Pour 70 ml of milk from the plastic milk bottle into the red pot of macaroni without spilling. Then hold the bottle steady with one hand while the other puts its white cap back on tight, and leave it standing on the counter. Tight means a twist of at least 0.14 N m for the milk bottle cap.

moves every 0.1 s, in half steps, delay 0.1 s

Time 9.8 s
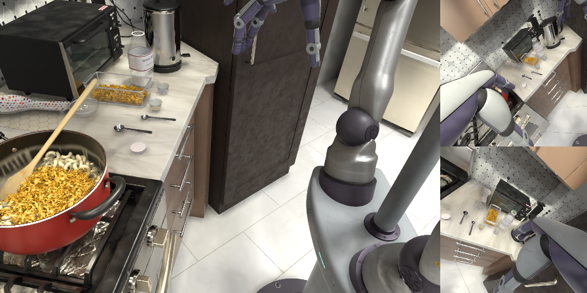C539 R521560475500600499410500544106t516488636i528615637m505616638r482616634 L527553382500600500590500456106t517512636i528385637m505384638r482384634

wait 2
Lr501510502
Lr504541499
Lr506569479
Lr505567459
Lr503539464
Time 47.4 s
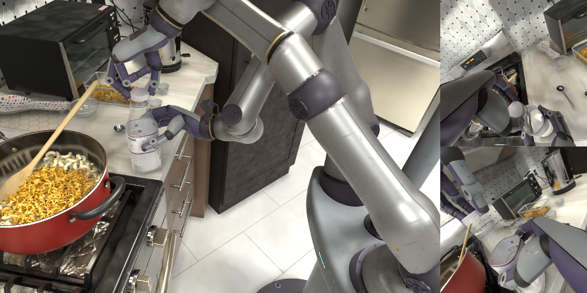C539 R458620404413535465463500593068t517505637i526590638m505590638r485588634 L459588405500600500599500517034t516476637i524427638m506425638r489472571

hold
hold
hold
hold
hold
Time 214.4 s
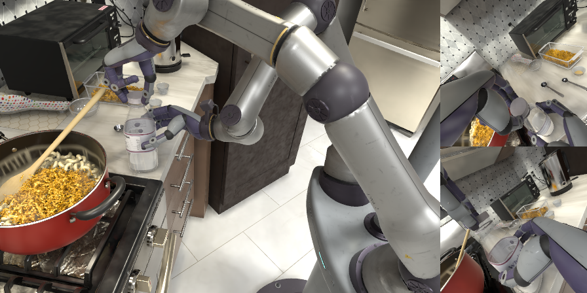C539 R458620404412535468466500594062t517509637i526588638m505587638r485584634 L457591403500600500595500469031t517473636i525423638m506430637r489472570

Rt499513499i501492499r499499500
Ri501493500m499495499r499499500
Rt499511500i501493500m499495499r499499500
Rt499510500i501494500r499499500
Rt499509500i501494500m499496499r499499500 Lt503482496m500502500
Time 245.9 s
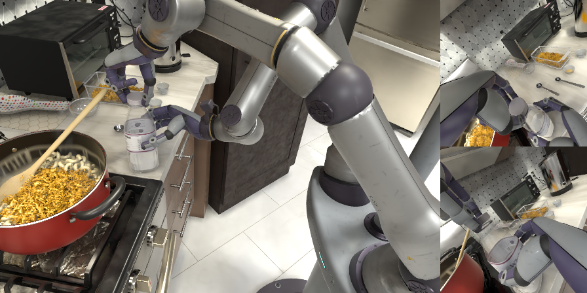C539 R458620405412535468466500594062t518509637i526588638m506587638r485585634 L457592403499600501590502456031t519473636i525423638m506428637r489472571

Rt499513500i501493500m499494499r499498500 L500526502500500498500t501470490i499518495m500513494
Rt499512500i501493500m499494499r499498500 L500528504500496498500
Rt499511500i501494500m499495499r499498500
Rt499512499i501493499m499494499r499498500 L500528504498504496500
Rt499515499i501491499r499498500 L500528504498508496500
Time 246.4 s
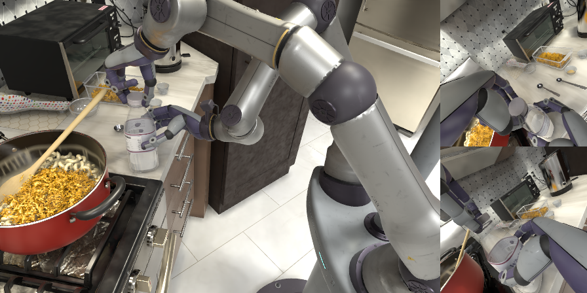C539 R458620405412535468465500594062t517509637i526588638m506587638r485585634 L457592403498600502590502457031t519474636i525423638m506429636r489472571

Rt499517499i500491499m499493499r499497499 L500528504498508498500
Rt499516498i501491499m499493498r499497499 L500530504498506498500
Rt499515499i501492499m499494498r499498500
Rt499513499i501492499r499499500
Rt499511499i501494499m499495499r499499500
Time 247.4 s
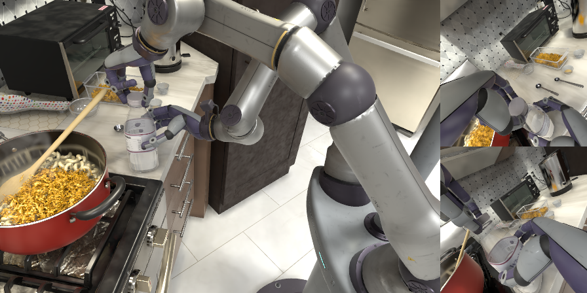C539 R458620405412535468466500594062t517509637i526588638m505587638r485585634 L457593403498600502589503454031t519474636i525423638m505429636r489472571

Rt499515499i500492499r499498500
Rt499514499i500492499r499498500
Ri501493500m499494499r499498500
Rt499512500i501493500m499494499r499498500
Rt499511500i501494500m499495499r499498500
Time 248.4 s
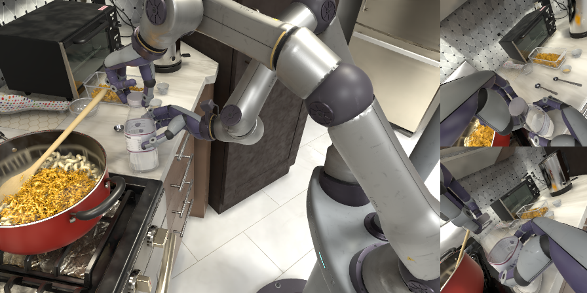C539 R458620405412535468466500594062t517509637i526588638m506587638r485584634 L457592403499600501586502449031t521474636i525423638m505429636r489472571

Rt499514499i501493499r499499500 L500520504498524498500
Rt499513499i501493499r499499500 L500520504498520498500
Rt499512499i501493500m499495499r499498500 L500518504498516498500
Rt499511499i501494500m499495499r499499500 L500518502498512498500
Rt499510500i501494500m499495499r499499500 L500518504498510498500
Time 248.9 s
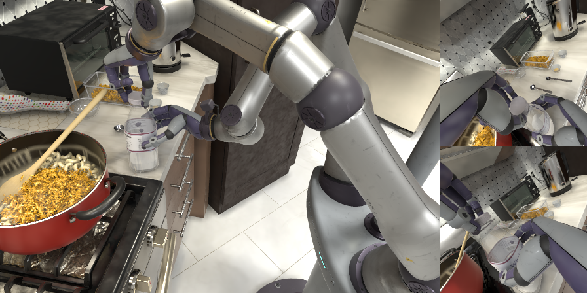C539 R459620405412535468466500594062t518509637i526588638m505587638r485584634 L457592403498600501578502437030t522474636i525423638m505432635r489472571

Rt499509500i501494500m499495499r499499500 L502516504498510498500
Ri501495500r499499500 L502518504498510498500m500508497
Rt499511500i501494500r499498500 L502518502498510498500
Rt499513499i500492499m499494499r499498500 L502518502498510498500
Rt499515499i500491499r499498500 L500518502498510498500
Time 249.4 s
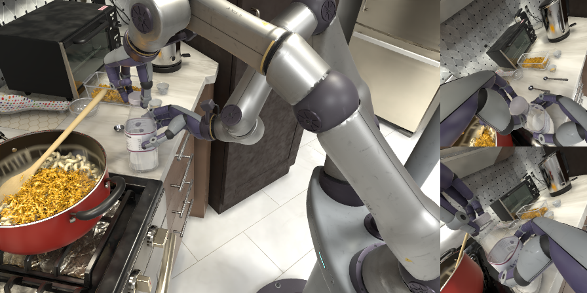C539 R459620405412535468466500594062t518509637i526588638m505587638r485584634 L457592403498600501573502432030t522473636i525422638m506432635r489472571

Rt499516499i500491499r499498500 L502516504498510498500
Rt499515499i500492499r499498499 L502518504498510498500
Rt498514499i501492499r499498500 L502518502498510498500
Rt498512499i501493499r499498500
Ri501494500r499499500
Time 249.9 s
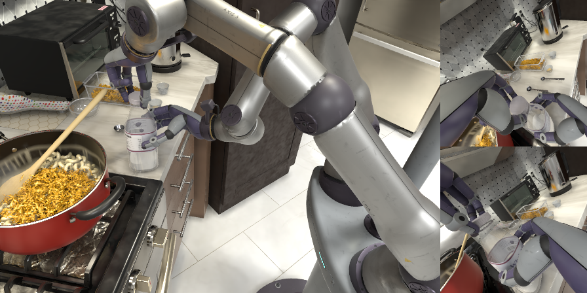C539 R459620405412535468466500594061t517509637i526588638m505587638r485584634 L457593403497600501569503427029t523473636i525422638m506432635r489472571

Rt499511499i501494500m499495499r499498500 L500518504498504496500
Rt499510500i501494500r499498500
Ri501494500r499499500
Rt498509500i501495500r499499500
Rt498511499i501494499r499498500
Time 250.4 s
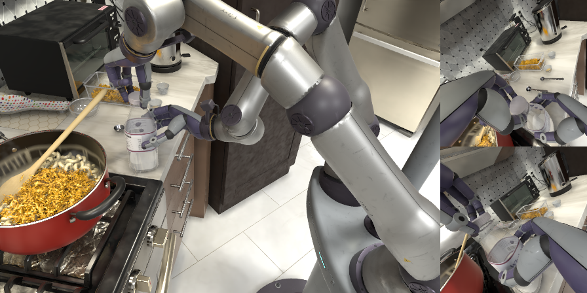C539 R459620405412535468466500594062t517509637i526588638m505587638r485584634 L457593403498600501568502427029t523473636i525422638m505433635r489472571

Rt498514499i500492499m499494499r499498500
Rt498515499i500491499r499498499
Ri500492500r499498499
Rt498513499i501492500r499498500
Ri501493499r499499500
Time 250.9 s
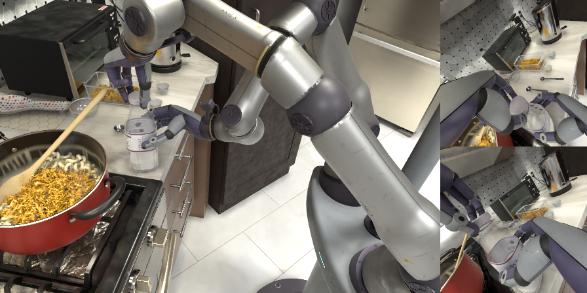C539 R459620405412535468466500594062t517509637i526588638m505587638r485584634 L457593403498600501568502427029t523473636i525422638m505433635r489472571

Rt499512499i501493499r499499500
Rt499511500i501494500m499495499r499499500
Ri501494500r499499500
Rt498510500i501494500r499499500
Ri501494499r499499500
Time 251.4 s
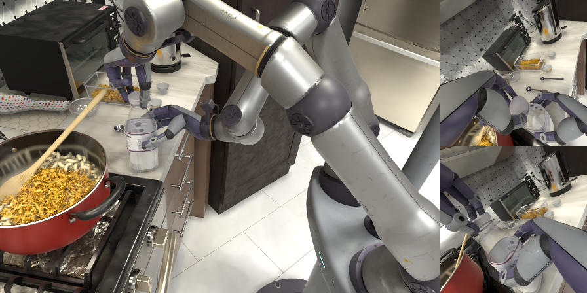C539 R459620405412535468466500594062t517509637i526588638m506587638r485585634 L457593403498600501568502427029t523473636i525422638m505433635r489472571

Rt498513499i501492499m499494499r499498500
Rt499516499i500491499m499493499r499498500 L502516504
Rt499518498i500490499r499498500
Rt499517498i500490499r499498500
Rt498515499i500491500r499498500
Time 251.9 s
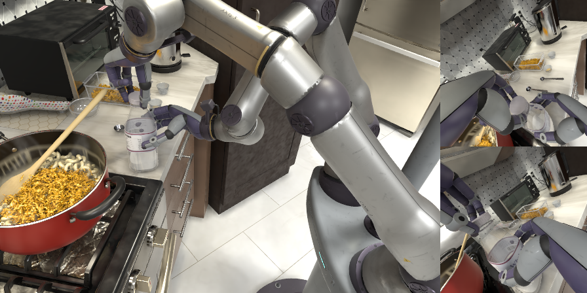C539 R459620405412535468466500594061t517510637i526588638m505587638r485584634 L457593404498600501568502427029t523473636i525422638m506433635r489472571

Rt498512500i501493500m499494499r499498500 Lt495470490m500506498
Rt498508500i501495500m499496499r499499500
Rt498506499i501497499
Rt498508499i501495499r500498500
Rt498512499i500492499m500495499
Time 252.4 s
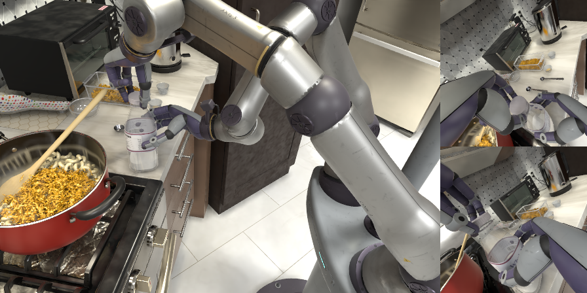C539 R459620405412535468466500594063t517509637i526588638m505587637r485584634 L457593404498600501568502427029t523473636i525422638m506432635r489472571

Rt498513500i500492500
Ri500492500
Ri500493499
Ri500492499
Rt498514499i500491499m500494499
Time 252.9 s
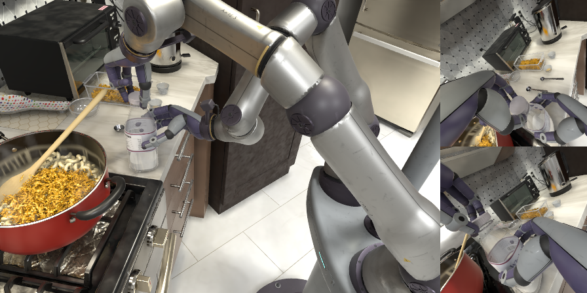C539 R459620405412535468466500594062t517509637i526588638m506587637r485584634 L457593403498600501568502427029t523473636i525422638m506432635r489472571

Rt498515499i500491500r500497499
Ri500491500r500497499
Ri500491499r500497499
Ri500492499r499498500
hold
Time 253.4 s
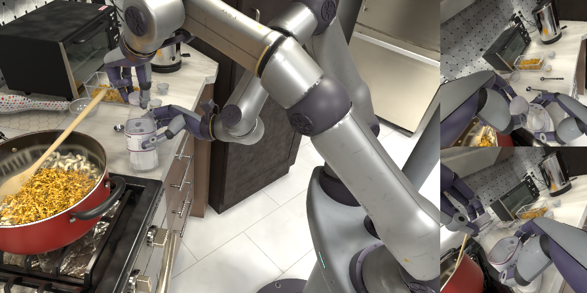C539 R459620405412535468466500594061t517509637i526588638m505587637r485584634 L457593403498600501568502427029t523473636i525422638m505432635r489472571

Rt498513499i500493499r499499500
Ri500493499r499498500
Rt498512499i500493499r499498500
Ri500493500r499498500
Ri500493500r499498500
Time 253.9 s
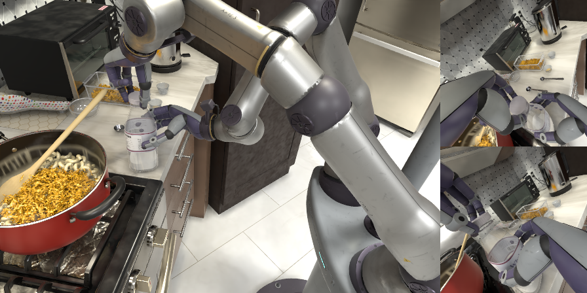C539 R459620405412535468466500594062t517509637i526588638m506587637r485584634 L457593404498600501568502427029t523473636i525422638m506432635r489472571

Rt498511499i500493500r499498500
Ri500493499m500495499r499498500
Ri500493499r499498500
Rt498510499i501494499r499498499
Ri501494500r499498499
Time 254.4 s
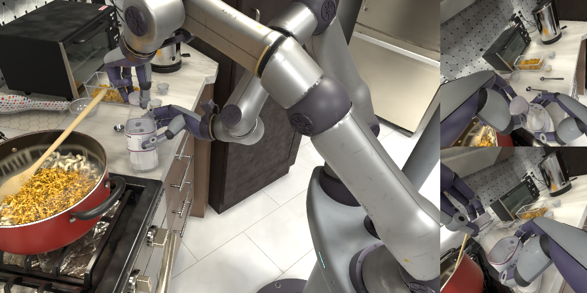C539 R459620405412535468466500594062t517509637i526588638m505587637r485584634 L457593404498600501568502427029t523473636i525422638m505432635r489472571

Ri501494500r499499500
Rt499510500i501495500m500496500r499499500
Rt499509500i501495500r499499500
Rt499508500i501495500r499499500
Rt498509500i501494500r499499500
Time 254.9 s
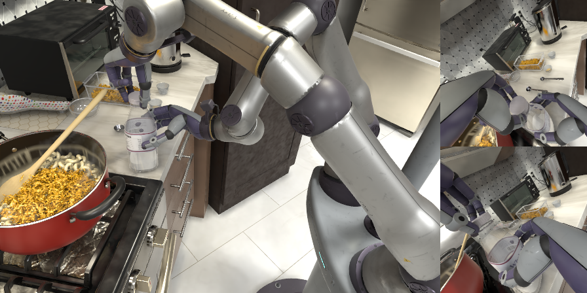C539 R459620405412535468466500594063t517509637i526589638m505588638r485585634 L457593404498600501568502427029t523473636i525422638m505432635r489472571

Rt498511500i501493500r499499500
Rt498512499i500492499m499494498r499499500
Rt499514499i500491499r499498500
Rt499515499i500491499r499498500
Rt498514499i500492499r499498500
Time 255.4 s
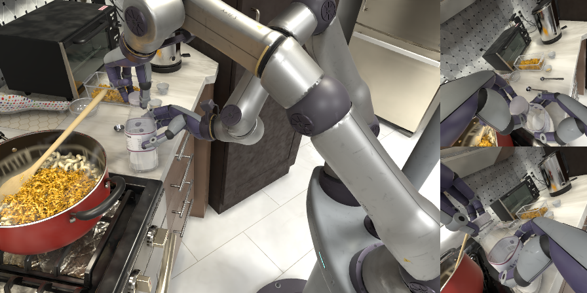C539 R459620405412535468466500594062t517509637i526588638m505587637r485585634 L457593404498600501568502427029t523473636i525422638m505432635r489472571

Rt498513499i500492499r499498500 Lt496479494i499514497m500504499
Ri500493499r499498500 L502512502t499494499i500504499m500501500
Rt499512500i500493500m499495500r499498500 L502508502t500501500i500499500m500499500
Rt499511500i501494500r499498500 Li500499500m500498500
Ri501494500r499498500 Lt499501500i500498500m500497500
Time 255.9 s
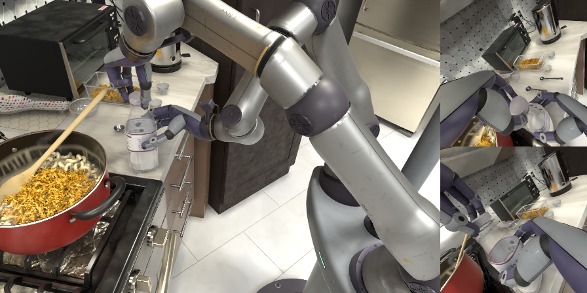C539 R459620405412535468466500594062t517509637i526588638m506587638r485584634 L457593404499600501568501426033t524476636i525421638m506431635r489472571

Rt499510499i501494499r499498500 Lt499502500i500498500m500497500
Rt499511500i501494500r499498499 L500502502500498500500t498505500i501494500m500490501r500500504
Ri501494500r499498499 L500498502498484498500t495509500i501493500m500484502r500499510
L500496500498470496500t495506500i500496500m500486502r500499510
Rt500512499i501494499r499499500 L500496500498466498500t496502500m500493501r500498510
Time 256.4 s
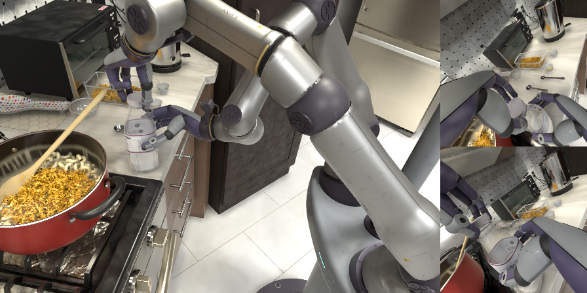C539 R458620404412535467465500594062t516508637i526587638m506587638r485584634 L457593404501600500576499435052t519483637i526414638m505415637r489472579

Rt500515499i501493499r499499500 L500494498500464500500m500499501r500498508
Rt500516499i500493499m499495499r499499500 L502496502500464500500r500498506
Rt500515499i500493499r499499500 L500498500500464500500t499500500
Rt500513500i501494500m499495499r499499500 L500498500500466502500
Rt500512500i501495500m499495499r499499500 L502498500500466502500r500500501
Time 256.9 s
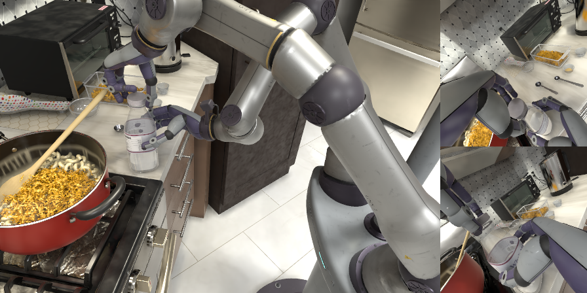C539 R458620404412535467465500594062t516509637i526587638m505587638r485585634 L457592404501600500593499464053t517483637i526414638m506414638r489469587

Rt501511500i501495500m499496499r499499500 L500500500498464500500
Rt501510500i501495500m499496499r499499500 L500500500498468500500
Rt501511500i501495500r499499500 L500500502500482500500
Rt500512499i501494499m499495499r499499500
Rt500514499i500493499m499494499r499499500
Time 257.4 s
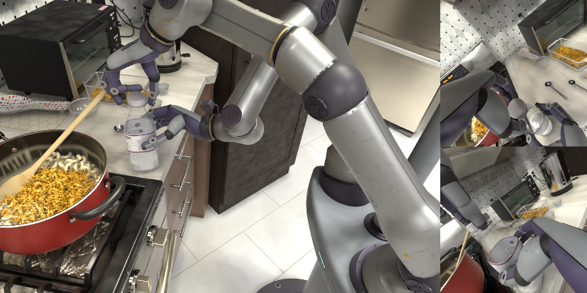C539 R458620405412535467465500594062t517509637i526588638m506587638r485585634 L457592404501600500599499485053t517483637i526414638m505414638r489470588

Ri500492499m499494499r499499500
Ri500493499r499499500 Lt500497500i500503500m500504500
Rt500512499i501494499r499499500 Lt500495500i500505500m500505500
Rt500511500i501495500m499495499r499499500 Li500505500m500505500
Rt500510500i501495500m499496499r499499500 Lt500496500i500505500m500505500
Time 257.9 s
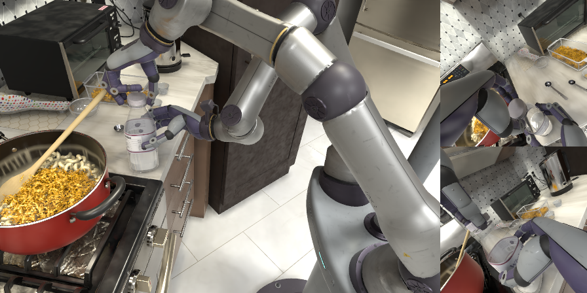C539 R458620404412535467465500594062t517509637i526588638m505587638r485585634 L457592404501600500599499485044t517479637i525418638m505419638r489470588

Rt500509500i501495500m499496499r499499500 Lt500497500i500505500m500505500
Ri501495500m499496499r499499500 Lt500497500i500505500m500505500
Rt500511500i501495500m499495499r499499500 Lt500496500i500505500m500505500
Rt501512500i501494500m499495499r499499500 Lt500501500i500501500m500505500
Ri501494499m499495499r499499500 Lm500505500
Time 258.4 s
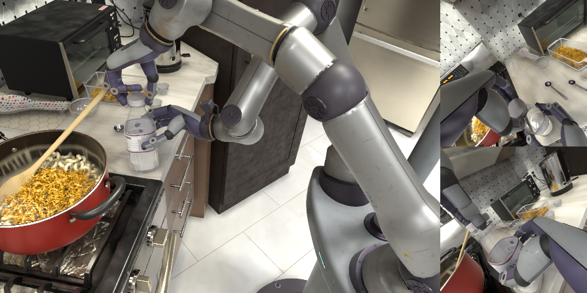C539 R458620405412535467465500594063t517508637i526588638m506587638r485585634 L457592404501600500599499484036t517477637i525423638m506426638r489470588

Rt501513499i501494499m499495499r499499500 Lt500493499i500504499m500502499r500500499
Ri501494499m499495499r499499500 Lt501483497i499509498m500505497r500501495
Rt501514499i501493499r499498500 Lt501484497i499507498
Ri501493500m499494499r499498500 Lt501484497i499509498m500507497r500501495
Rt501512500i501494500m499495499r499498500 Lt502484497i499510498r500501495
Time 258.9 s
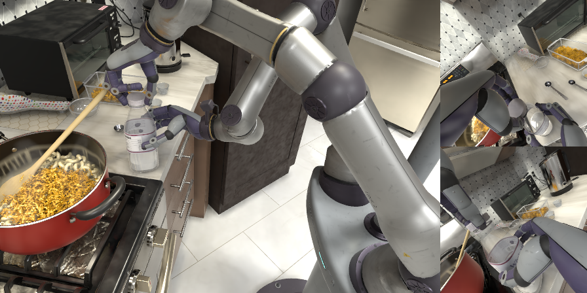C539 R458620404412535467465500594062t517509637i526588638m505587638r485585634 L457592404501600500599499484034t516476637i525424638m505427637r489470583

Rt501510500i501495500m499495499r499499500 Lt502483496m500508497r500501495
Rt501509500i501496499m499496499r499499500 Lt502482496i499511497r500501495
Rt501508500i501496499r499499500 Lr500501495
Ri501496499r499499500 Lt502481496r500501495
Rt501511500i501494500r499498500 L500498500i499511497m500508497r500500495
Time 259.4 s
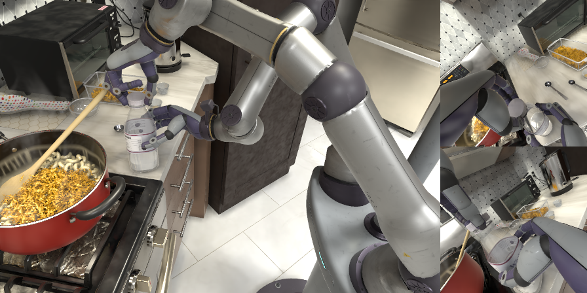C539 R458620405412535467465500594063t517508637i526588638m506587638r485585634 L457592404501600500599499484033t516475637i525424638m505427637r489472575

Rt501513500i500493500m499495499r499498500 L500496500t502479495i499512497m500509497r500500496
Rt500515500i500493500r499498500 L500494500t502477494i499513497m500510496r500500497
Rt500515499i500493499m499494499r499498500 L500492498i499514497
Ri500493499r499498499 L500490500
Rt500515499i500492499r499498499 L500490500t503477494
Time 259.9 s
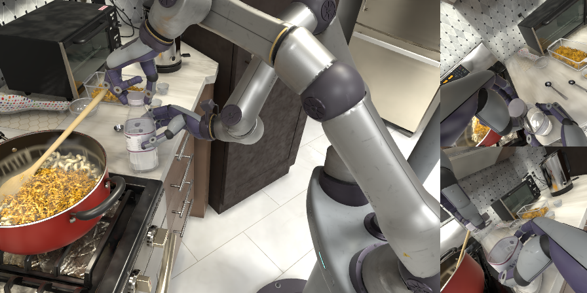C539 R458619404412535467465500594062t518509637i526587638m505587638r485584634 L457591404501600500599499484033t516475637i525424638m506427637r489472571

Ri500493499r499498500 L500490500
Rt499513500i501494500m499495499r499499500 L500490498
Rt499512500i501495500m499496499r499499500 L500490500
Rt498511500i501495500r499499500 L502488500
Rt498510499i501495499r499499500 L502486500
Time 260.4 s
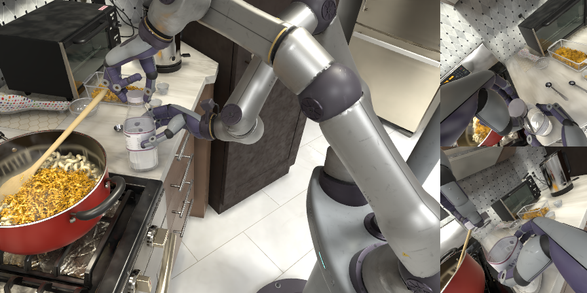C539 R458619404412534467465500594062t519509637i526588638m505587638r485584634 L457590404501600500599499484033t516475637i525424638m506427637r489472571

Rt497511499i501494499r499499500 L500484498
Rt496512499i501494499r499499500 L500484500
Ri501494500r499499500 L502486500
Rt495511500i501495500r499499500 L502488500
Rt494510500i501495500 L502488498
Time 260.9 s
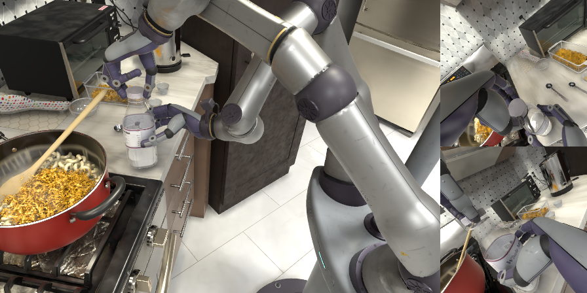C539 R458619405412534467465500594062t520509637i526588638m506586638r485584634 L457588404501600500599499484033t517475637i525424638m506428637r489472571

Ri501495500
Ri501495499 L502486498
Rt496513499i501494499
Rt496515499i501493499r500498500
Ri501493500m500495499 L502498500
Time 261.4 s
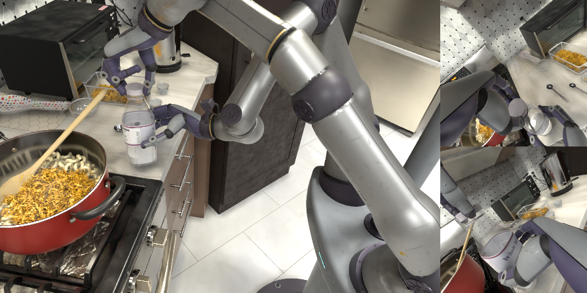C539 R458619405412534467465500594062t518509637i526587638m506586637r485584634 L457586404501600500599499484033t517475637i525424638m506428637r489472570

Rt496514499i501493500 L502500500
Rt496513499i501494500 L502502500
Rt497511499i501494499m500496499 L502506500
Rt497510499i501495499 L502510500
Rt500509500i501496500r500498499 L500514500
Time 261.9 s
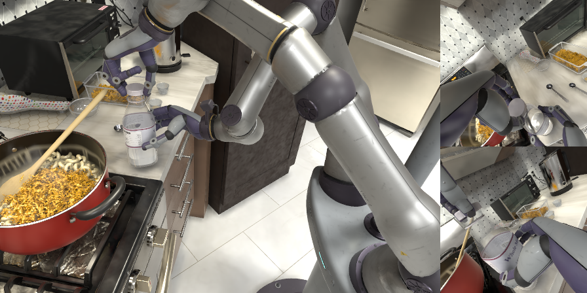C539 R458620404412535467465500594061t514508637i526587638m506586637r485585634 L457587404501600500599499484032t517475637i525424638m506428637r489472571

Rt501509500i501497500m500497499 L498514498
Rt502508500i501497500r499498499 L500516500
Rt504509500i501497500r499499500 L500518502
Rt505511500i501496500r499499500 L500518500t500477494i499515496m500509497
Rt506512500i500495499r499499500 L500516500
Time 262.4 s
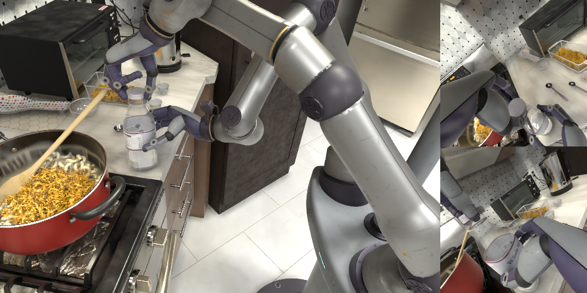C539 R458620404412535467465500594063t513508637i526587638m506587637r485586634 L457590404501600500599499484032t517475637i525424638m506428637r489472570

Rt506513500i500495499m499496499r499498500 L500516500
Ri500495499r499498500 L500516500
Rt506514500i500495500r499498500 L500514500
Ri500494500m499495500r499498500 L498514500
Ri500494500r499498500 L498514500
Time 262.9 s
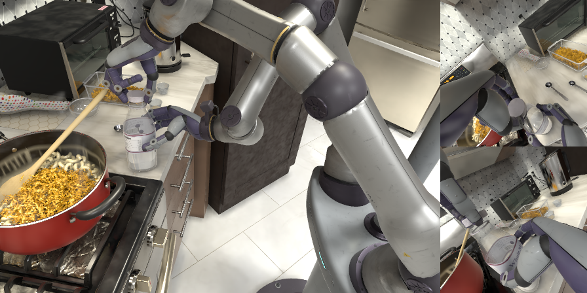C539 R458620404412535468465500594062t514509637i526587638m505587637r485586634 L457591404501600500599500484032t517475637i525424638m505428637r489472570

Ri500494499m499495499r499498500 L500514500
Rt507512500m499495499r499498499 L500516500
Rt507511500i500495500m499496499r499498499 L500516500
R500500500t507510500i500496500m499496499r499498500 L500494500500500500500
Ri500496500m499496499r499499500
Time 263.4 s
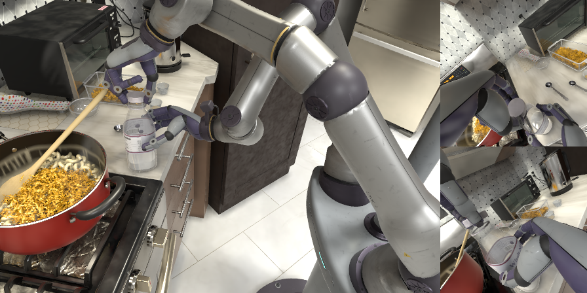C539 R458620404412534467465500594062t517508637i526587638m505587638r485585634 L457590404500600501599500484032t516475637i525424638m506428637r489472570

Ri500496499m499496499r499499500
Rt501510499i500495499m499497499r500498500
hold
hold
R500502500 L500502500498500498500
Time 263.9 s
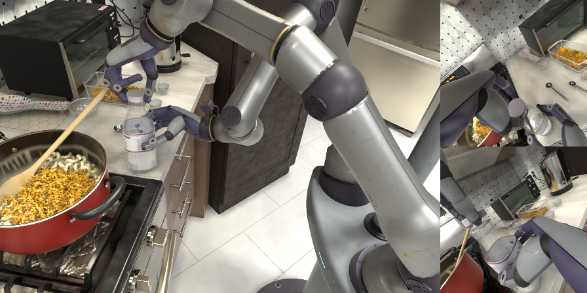C539 R458620404412535467465500594062t518508636i526587638m506586637r485584634 L457590404500600501599500484032t516475637i525424638m506427637r489472570

Rt501510500i500496500m499497500 L500504500
R500504500t501509500i500496500m499497500
Ri500497500 L500504500
Rt500508501i500496500
R500502500i500497500
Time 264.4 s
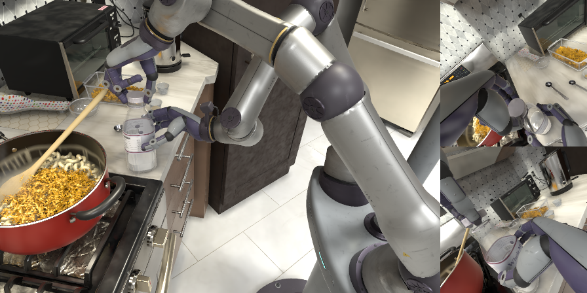C539 R458621404412535467465500594063t519508637i526588638m506587638r485584634 L457591403501600500599499485032t516475637i525424638m505427638r489472570

Rt500508500i500496500
Rt500513499i500494499
R500502500t500519499i500491499m500494499r500497499
Rt500520499i500490499 Lt503477494m500509497
Rt499517499i500492499 Lt503479495i499513496m500508498
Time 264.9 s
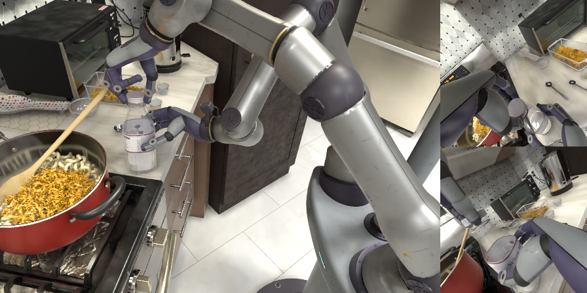C539 R458621404412535467465500594061t519509637i526587638m505586638r485584634 L457591404501600500599499484032t516475637i525424638m506427638r489472570

Rt499514499i500493499m500495499r500498500 L500502500t503483496i499512497m500506498
Rt499512500i500495500m500496499r500499500 L500500498t502485497i499510497m500505499
Rt499510500i501496500m500497499 L500500498504500500500t502487498m500504499
Rt498509500i501496500 L502502496508500500500t501488498i499509498m500503499
Ri501496499 L502502496510498499500t501489498
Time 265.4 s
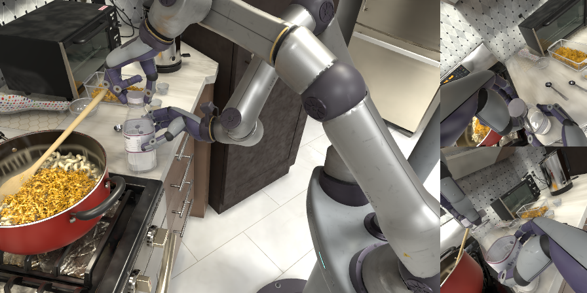C539 R458621404412535467465500594062t518508637i526587638m505586638r485584634 L457591403501600502599499484033t517475637i525424638m505427638r489472570

Rt498512499i501495499 L500502496512498499500t501489498i499508498
Rt499516499i500493499m500496499 L500504498510500499500t501490498m500503499
Rt499517499i500492500m500495499r500498500 L500504498508500500500m500502500
Ri500493500
Rt499515499i501493500 L500504500502500500500t501490498
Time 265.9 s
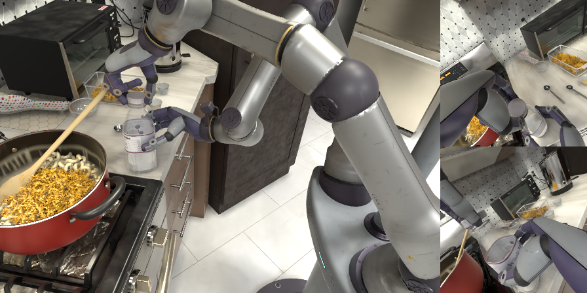C539 R458621404412535467465500594061t518508637i526587638m506586638r485584634 L457591403501600510599500485034t517476637i525424638m506427638r489472570

Rt499514499i501494499m500496499
Rt498512499i501495499 L500504500
Rt498511499i501496499m500497499
Rt498510500i501496500 L500504500
Rt498509500i501496500
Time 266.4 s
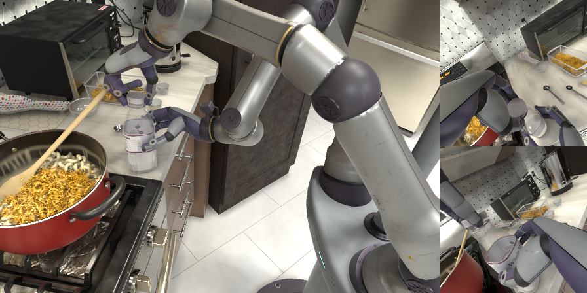C539 R458621404412535467465500594062t518508637i526587638m505586637r485584634 L457592403501599510599501485034t517475637i525424638m506427638r489472570

Ri501497500r500499500
Rt498511500i501496500
Rt498514500i501494500r500498500 Lt501491498
Rt498515499i501494499m500496499 L500510500t501493499i500506499
Rt498516499i500493499 L500508500t500498500i500502500m500501500
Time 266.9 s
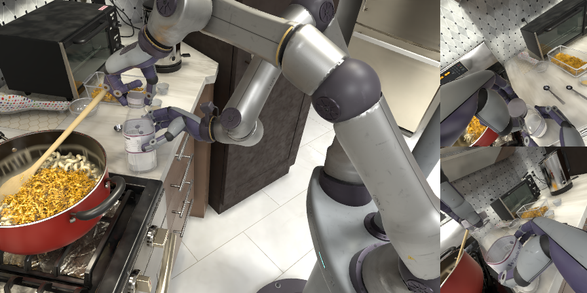C539 R458621404412535467465500594062t518508637i526587638m506586637r485584634 L457592403501599510599501485034t517476637i525424638m506427638r489472570

Ri500493499 Lt500501500i500499500m500499500
Ri501493499 Lt500501500i500499500m500498500
Rt498515499i501494499 Lt500502500i500498500m500497500
Rt498514500i501494500 Lt500502500i500498500m500497500
Rt498513499i501495500 L500498502t500505500i500495500m500493500r500500503
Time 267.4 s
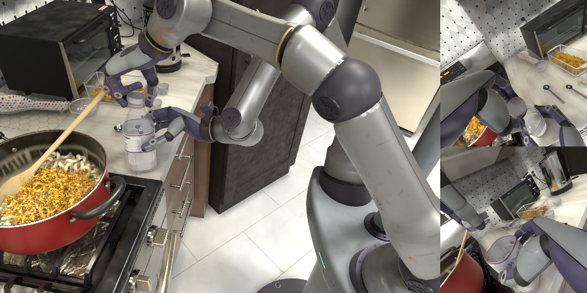C539 R458621404412535467465500594061t518509637i526587638m506586637r485584634 L457593403501599510599500485039t516478637i525421638m506424638r489472570

Rt497512500i501495500 L500496504490500501500t500506500i501493500m500490500r500499510
Ri501494500m500496500 L498494508482500501500t500504500r500499510
Ri501495500 L499492512476500501500m500496499r500498510
Rt497514499i501494500 L499492510476500501500r500498508
Rt498515499i501493499r500497499 L498494508478500501500r500498506
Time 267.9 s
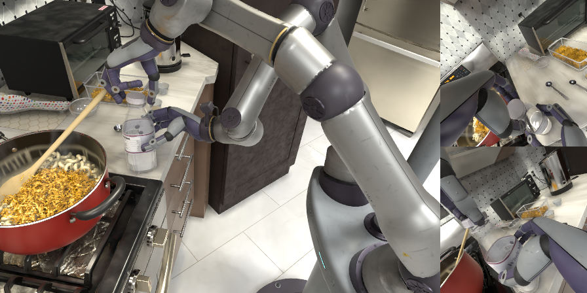C539 R458621404412535467465500594062t518509637i526587638m506586638r485584634 L457591404500600495599499485052t516483637i526414638m506414638r489470584

Ri501493499m500495499 L500498506482500501500r500499504
Ri501493499 L502500504490500501500
Rt497514499i501494500m500496499r500498500
Rt497513499i501494500
Ri501494500
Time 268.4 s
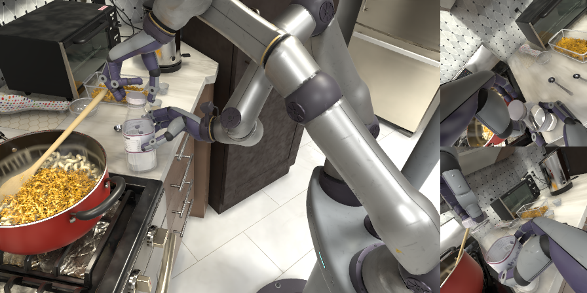C539 R458621404412535467465500594061t518509637i526587638m506586638r485584634 L457591405500599486599498485053t516483637i526414638m506414638r489469588

Rt497511499i501495499
Rt497510499i501496499m500497499 L498498500498500506500
Rt497509499i501496499 L500498500497502514500
Rt497509500i501497500 L506498500499502516500
Rt497509500i501497500 L506500502501502514500
